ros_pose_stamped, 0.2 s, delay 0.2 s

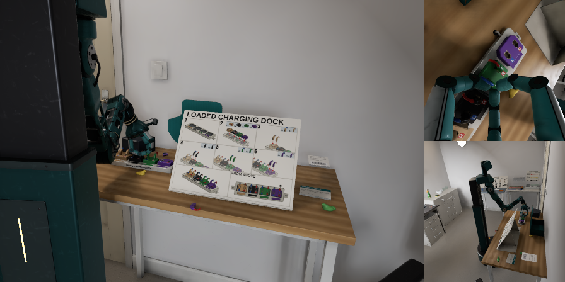R 489 -78 52, -24 -47 -85, -97 7 24, 8, tips 0 -15 136, 10 6 136, -9 5 134. Base. Camera -661 -396 446, 96 4 -27, 5 -100 3
pose: {position: {x: 0.4886, y: -0.0777, z: 0.0519}, orientation: {x: 0.676, y: -0.684, z: 0.084, w: 0.260}}
gripper: {position: 0.0081}
thumb: {thumb_x: 0.0000, thumb_y: -0.0149, thumb_z: 0.1361}
index: {index_x: 0.0104, index_y: 0.0060, index_z: 0.1360}
middle: {middle_x: -0.0089, middle_y: 0.0051, middle_z: 0.1342}
base: {forward: 0.0000, left: 0.0000, turn_left: 0.000}

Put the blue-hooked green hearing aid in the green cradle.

pose: {position: {x: 0.4891, y: -0.0776, z: 0.0440}, orientation: {x: 0.676, y: -0.684, z: 0.084, w: 0.260}}
gripper: {position: 0.0000}
thumb: {thumb_x: 0.0000, thumb_y: -0.0127, thumb_z: 0.1348}
index: {index_x: 0.0090, index_y: 0.0030, index_z: 0.1345}
middle: {middle_x: -0.0092, middle_y: 0.0030, middle_z: 0.1334}
